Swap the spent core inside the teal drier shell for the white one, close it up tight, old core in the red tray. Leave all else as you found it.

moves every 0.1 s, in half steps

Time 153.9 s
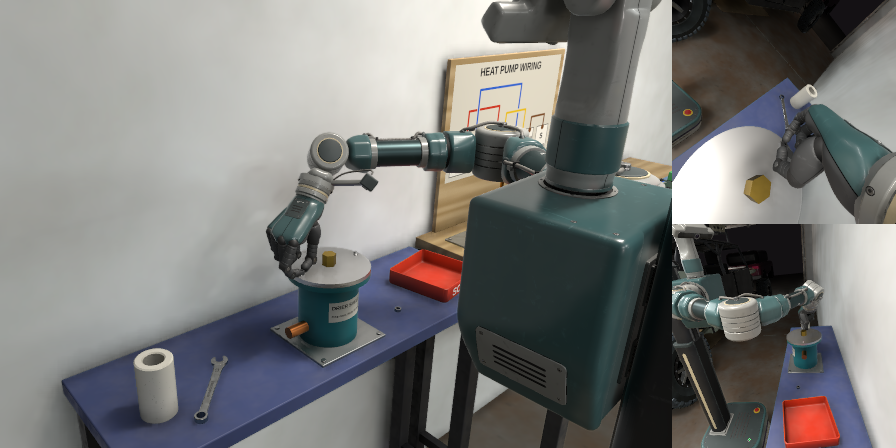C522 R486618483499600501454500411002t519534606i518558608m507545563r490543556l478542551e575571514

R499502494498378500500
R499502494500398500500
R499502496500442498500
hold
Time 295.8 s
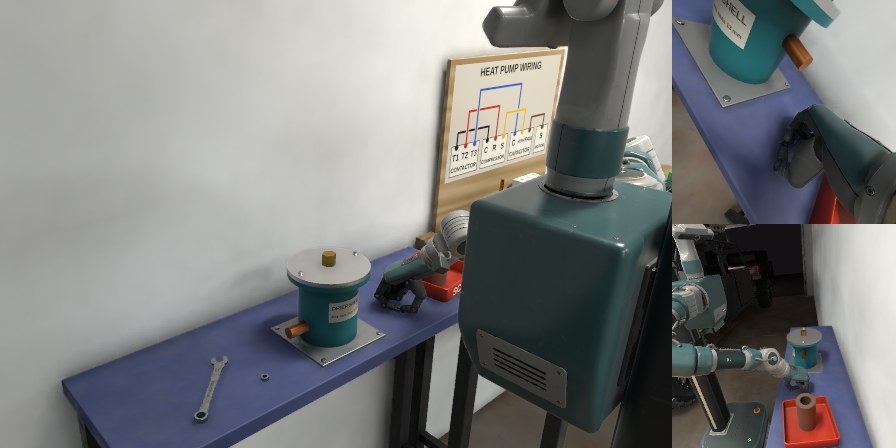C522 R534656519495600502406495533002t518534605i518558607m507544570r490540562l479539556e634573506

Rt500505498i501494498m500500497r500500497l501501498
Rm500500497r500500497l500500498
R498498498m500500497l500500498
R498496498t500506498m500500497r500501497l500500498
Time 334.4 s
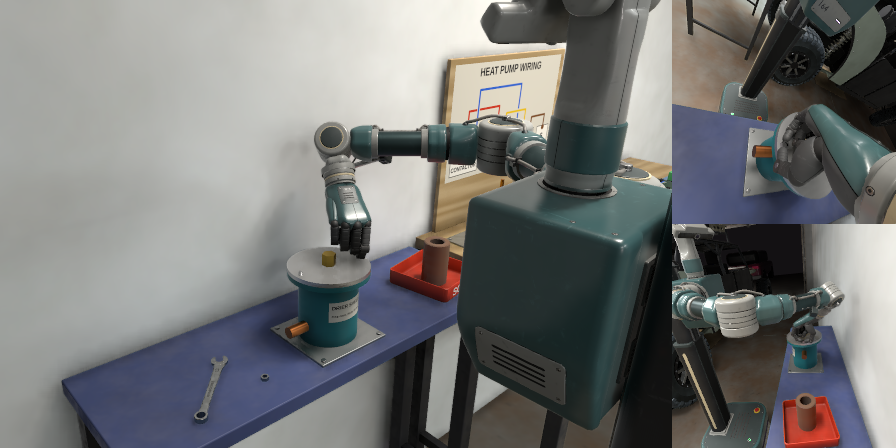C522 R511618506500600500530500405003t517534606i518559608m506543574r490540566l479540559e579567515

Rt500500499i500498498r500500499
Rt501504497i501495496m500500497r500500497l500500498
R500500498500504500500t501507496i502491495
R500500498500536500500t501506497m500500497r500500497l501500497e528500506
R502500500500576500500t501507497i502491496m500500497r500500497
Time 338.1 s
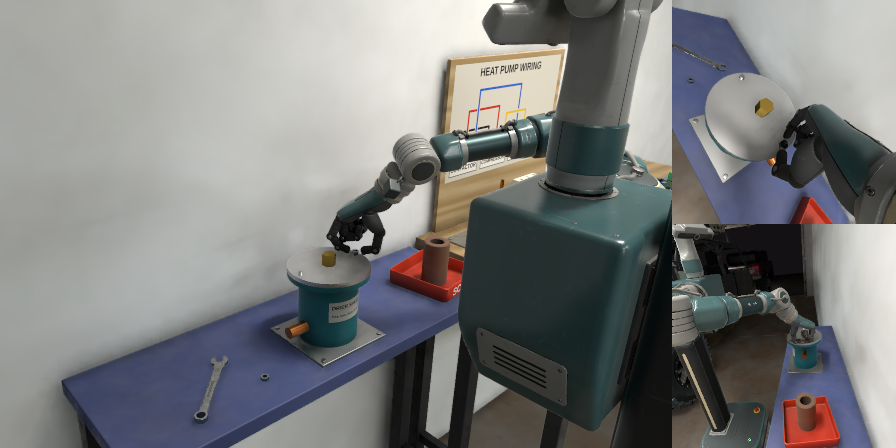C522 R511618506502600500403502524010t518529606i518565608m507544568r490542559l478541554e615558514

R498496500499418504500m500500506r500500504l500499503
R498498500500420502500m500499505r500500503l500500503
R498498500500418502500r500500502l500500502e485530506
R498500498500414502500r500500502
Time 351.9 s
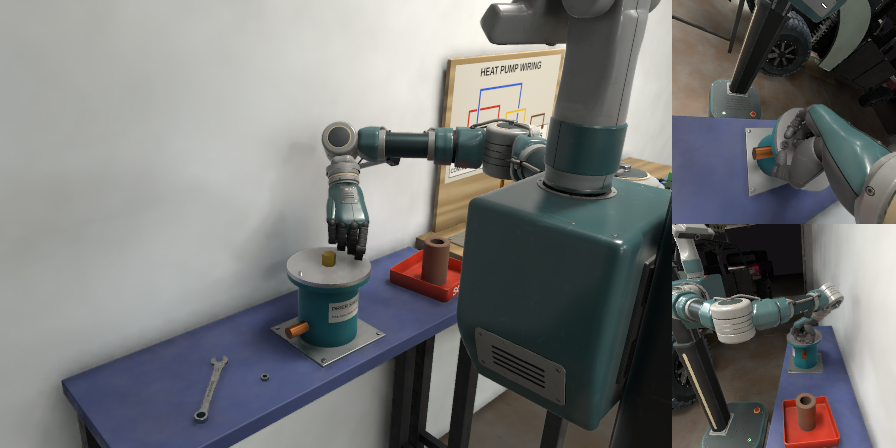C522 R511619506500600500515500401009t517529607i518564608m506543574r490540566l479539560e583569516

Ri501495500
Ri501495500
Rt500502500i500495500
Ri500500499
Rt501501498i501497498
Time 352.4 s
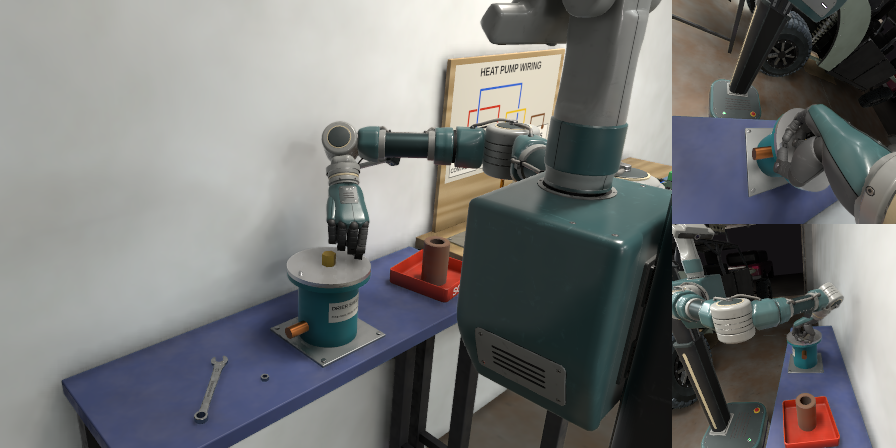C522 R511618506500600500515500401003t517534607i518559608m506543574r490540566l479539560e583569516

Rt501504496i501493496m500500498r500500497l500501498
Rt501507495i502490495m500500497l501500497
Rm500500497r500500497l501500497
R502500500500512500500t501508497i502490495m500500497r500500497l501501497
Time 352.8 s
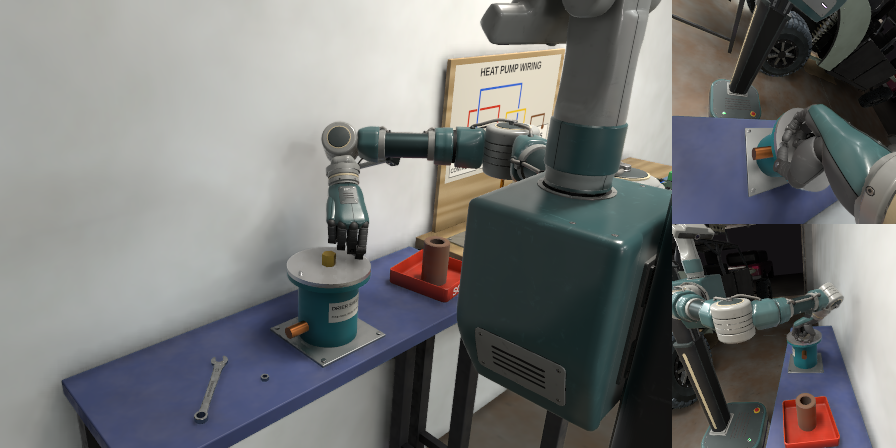C522 R511619506500600500515500401002t518534605i519558608m506543571r490540563l479539557e583569516

R504500501502534500500m500500497l501500497
R504500501502560500500m500500497r500500497l500500498e556498505
R502500500502584500500m500500497r500500497l500500498
R502500500500600500500
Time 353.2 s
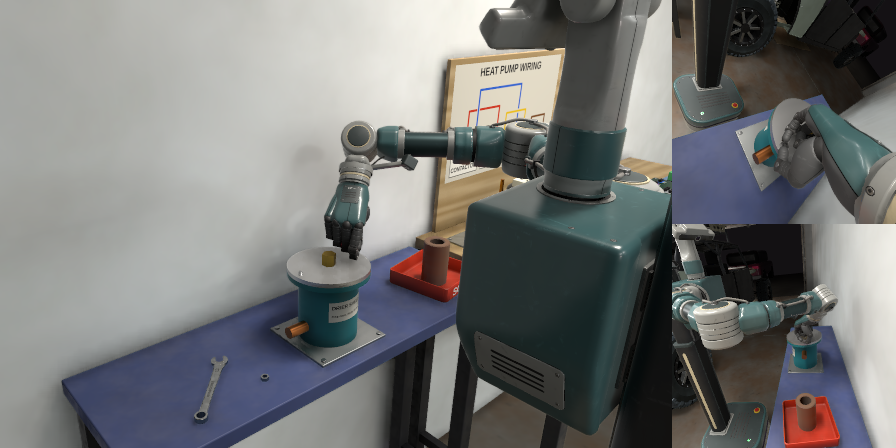C522 R511618506501600501471501404001t517535606i519558608m506543567r491540559l479540554e592569517

R502500500500606500500m500500497r499501498l500501498e598496494
R502500500500608500500
R502500500502608500500e584480487
R502500500502604502500m500501498r500501499l500501499
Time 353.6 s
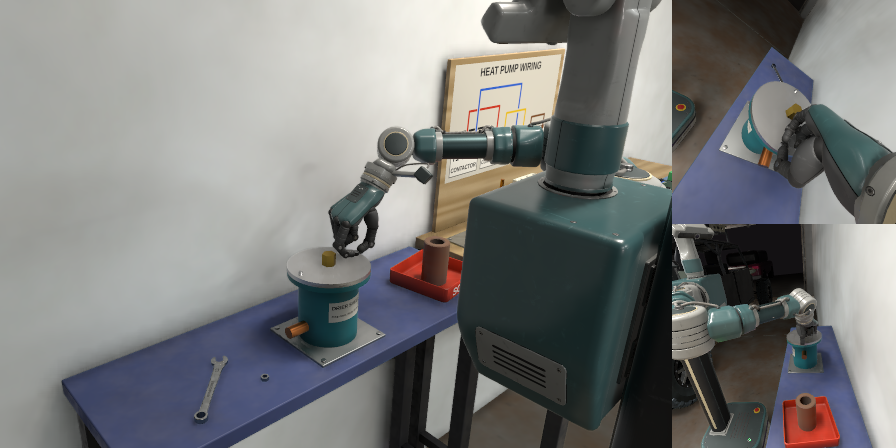C522 R511618506501600501414501448001t518535606i519558608m507543564r490541558l479541552e609567515

R502500498500596502500
R502500498500588502500
R502500498500584500500i501489494m500501500r500501499
R502500496500584500500
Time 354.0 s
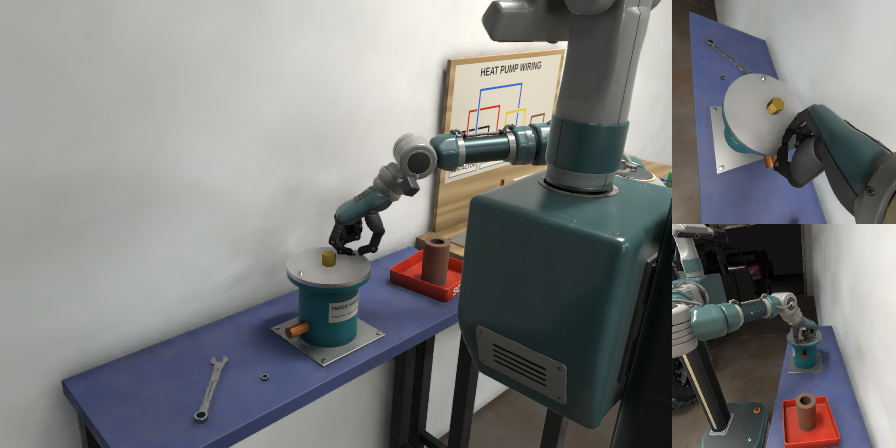C522 R511619506501600500400501506002t518535606i518558609m506545563r490542556l478541551e617564513

R502500496500588500500
R501500496500592498500
R501500496500596498500e452498512
R501500496502602498500
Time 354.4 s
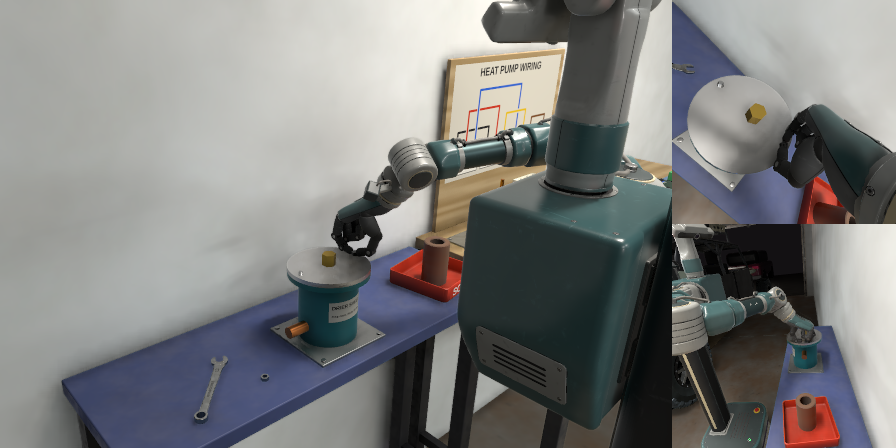C522 R511619506500600499423501564002t518535606i518558608m506545563r490542556l478541551e612563515

R501500496502606498500e410492513
R501500496502608498500
R501500494502594498500
R501500494502558498500
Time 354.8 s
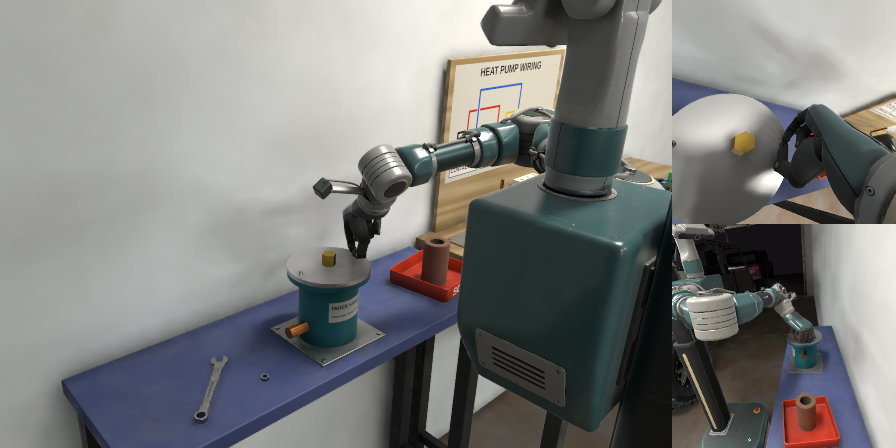C522 R511619506500600500481500598002t518534606i518558609m506545563r490542556l478541551e594563516

hold
R501500496500504500500
hold
Rt500507497i502490494r500501499
R501500496500496500500t500503499i501495498
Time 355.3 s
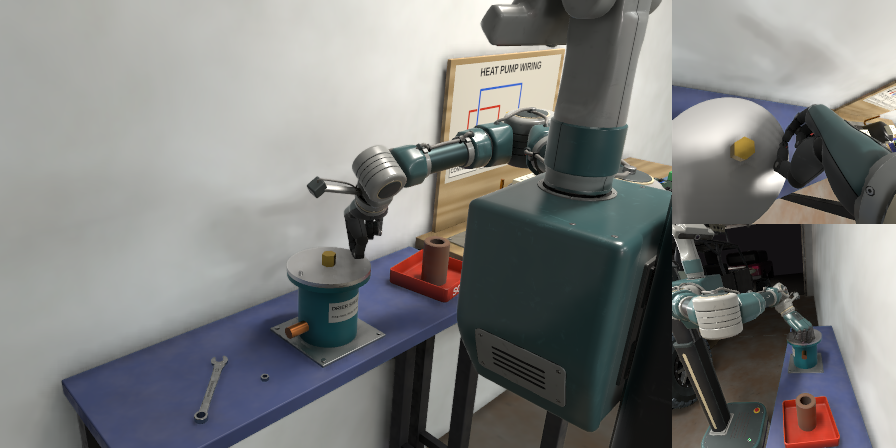C522 R511619506500600500485500599002t518534606i518558609m506545563r490543556l478541551e591563516

R502498496502492500500t500499500i500501500r500499500
R502498496502472500500r500499500e530494500
R501496496502446500500t500498500i500502500
R500494498500418502500t500497500i500502500
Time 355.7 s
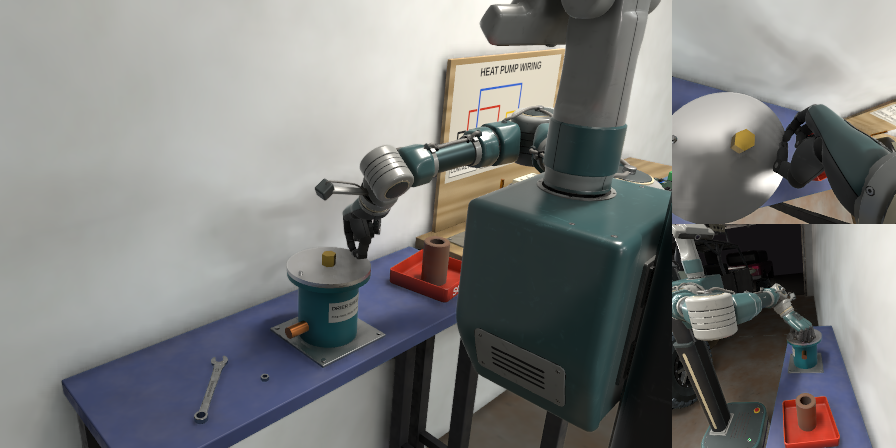C522 R511618506500600500467500594005t518533606i518560609m506545563r490542556l478541551e596562516

R500496500500398502500t500495500i499504499e602502489
R502496500501394504500i499506499m500499505r500498503l500500503
R500496500501398504500t500498500i500504499m500500506r500499506l500499503e583494482
R498498500499406504500m500500506r500499504l501498506
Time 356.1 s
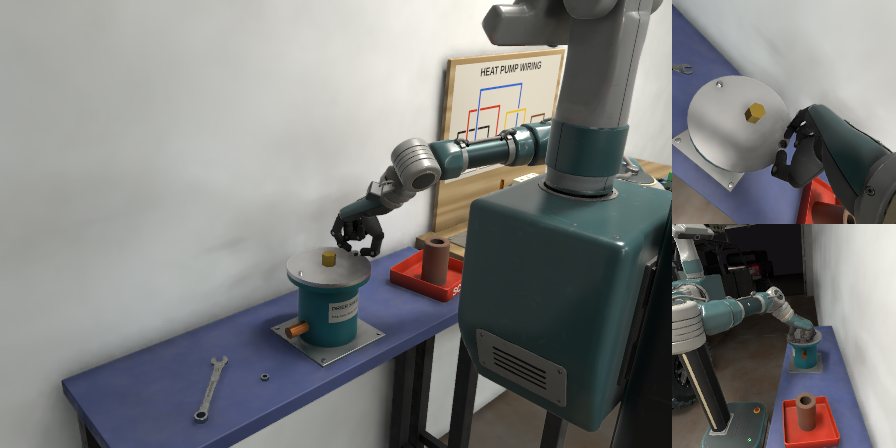C522 R512618506500600501414499551011t518529606i517566608m507544567r490540559l478541553e614562514

R496498499499412504500m500500505r500500502
R498498500499418504500i500499500m500499505r500500502l500500503
R498496500499420504500l500500502
R498498500499418504500r500500502
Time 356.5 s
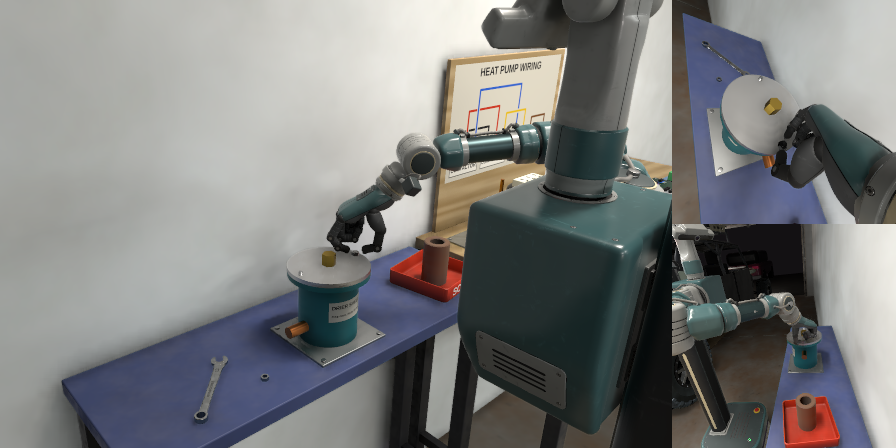C522 R511618506498600500400498495011t518529606i518565608m506544573r490540563l479540558e618563513

R498498498499416504500r500500502
R498500498500410502500r500500502l500500501
R499500496498400502500r500500502
R499500494498390502500
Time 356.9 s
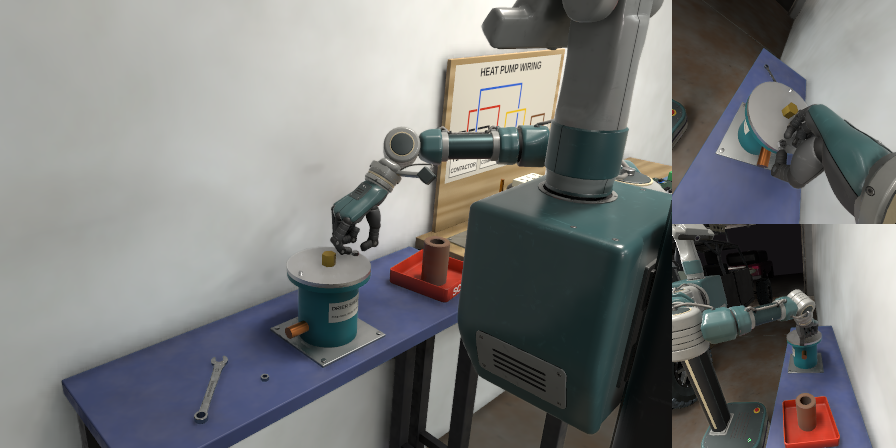C522 R511618507498600498422497438011t518529606i518565608m507544574r490540565l478539559e610567515

R499500494498384502500
R499500494498382502500
R501500492498382500500e383502499
R501500494498404500500
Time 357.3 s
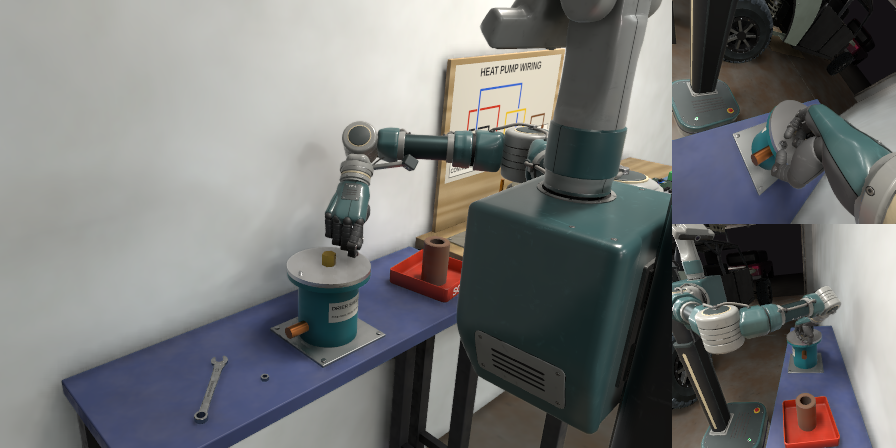C522 R511618506499600494490494401011t518529606i518565608m507544574r490540566l478539560e589571516

R502500496500446500500
R502504498502480498500
hold
hold
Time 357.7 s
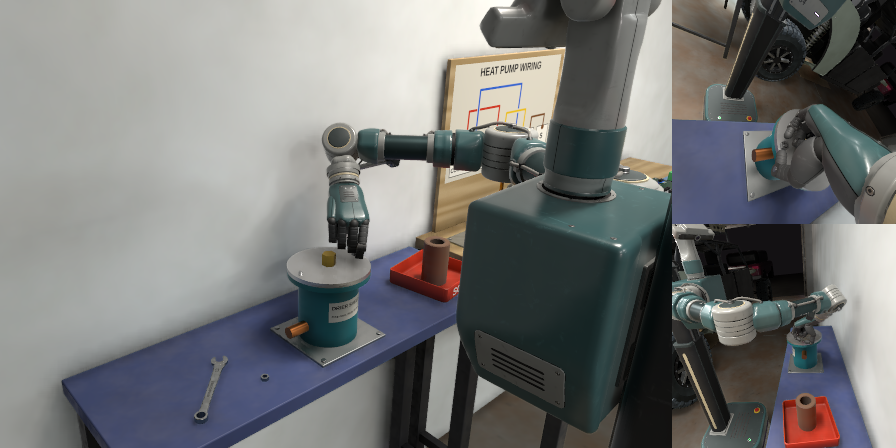C522 R511618506501600494515494401011t518529606i518565608m507544574r490540566l478539560e582570516

hold
hold
R502498498500502500500
R502500498
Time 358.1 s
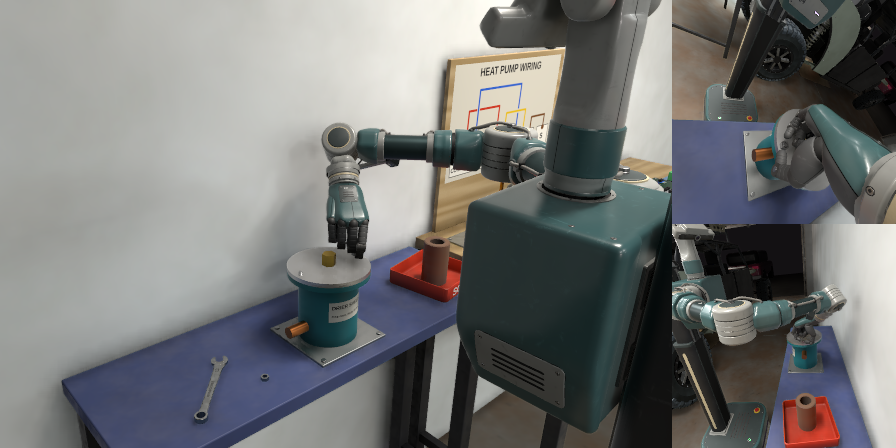C522 R511618506501600494514494401011t518529606i518565608m507544574r490540566l478539560e582570516

R500504498
R499506496
R501506496
R501498496t499500501
hold
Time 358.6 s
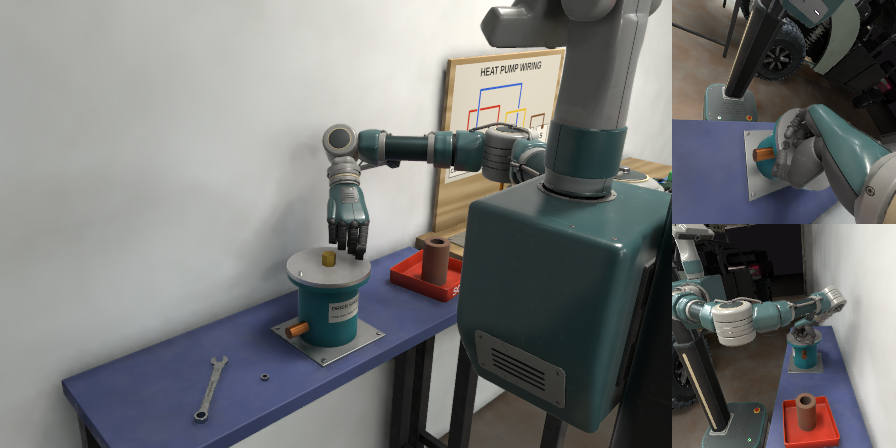C522 R511619506501600494514494401010t518529605i518565608m507544574r490540566l478539560e582571516

hold
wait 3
Rt500504500i500496500
Rt500505500i500495500
Ri500495500
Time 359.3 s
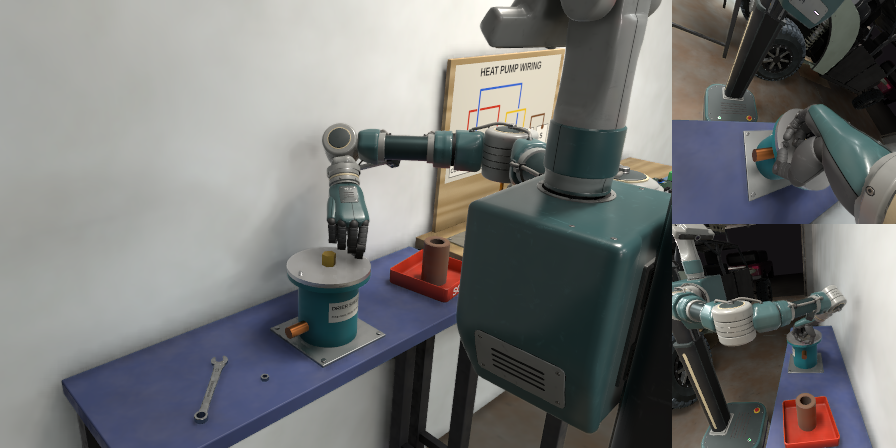C522 R511619506501600494514494401005t517533606i518561608m507544574r490540566l478539560e582571516

Ri500495500
Rt500501500i500499500
Rt500502500i500501500
Rt501504497i502493496l500500499
Rt502513492i504484490m500500497r500500497l500500498
Rt503520486i505478484l501500497
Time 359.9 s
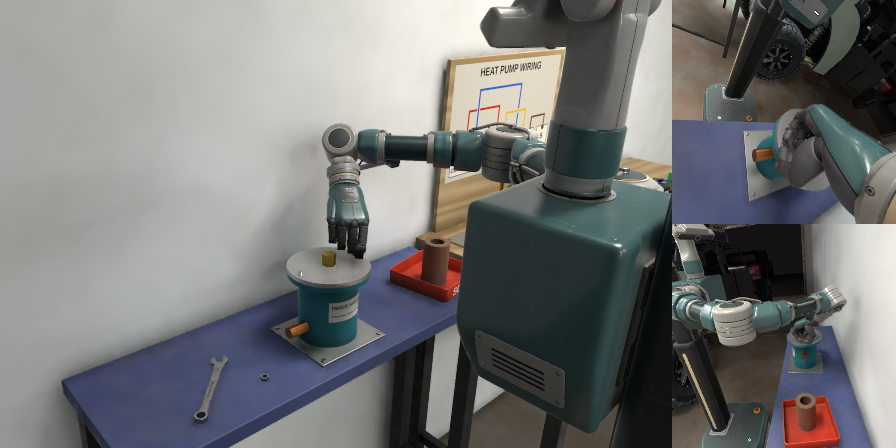C522 R511619506501600494514494401002t518535605i518559607m507544573r490540565l478539559e582571516

Rt503521486m500500497r500500497
R500500498500508500500t503522486i505477484m500500497r500500497l501501498
R500500498500528500500m500500497l500500498
R500500498500546500500m500500497r500500497l500500498
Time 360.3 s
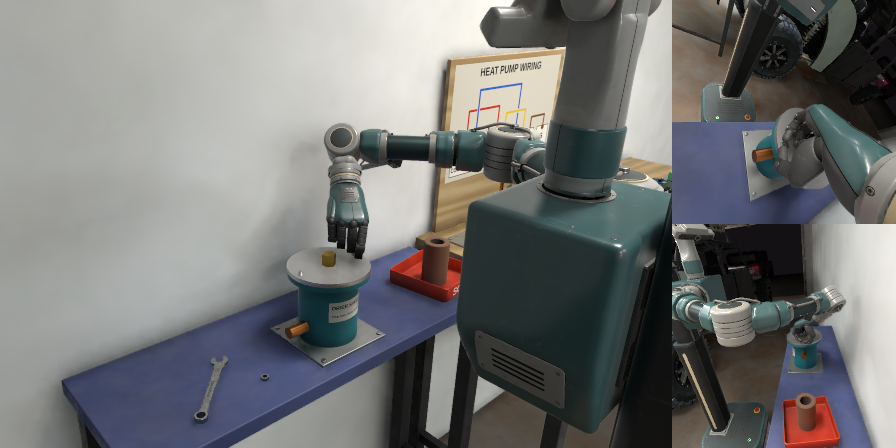C522 R511619506501600494507494400001t518535606i519559608m507544569r491540561l479540555e584571516

R502500500500550500500
R502502500500546500500t503522485i505477483m500500497r500501497l500501498
R500502500500544500500e542494501
R500502500500544500500m500500497r499501498l500501498
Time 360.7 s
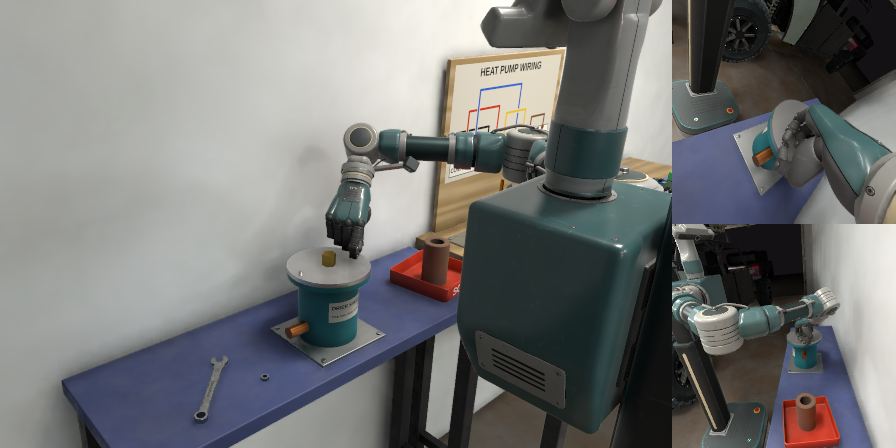C522 R511618506499600494475494403001t518535606i518559608m507544565r491541558l479541553e594571517

R500502500500544500500
R500502500500542500500
R500502500500542500500m500501499r500501499l500501499
R500500500502544500500
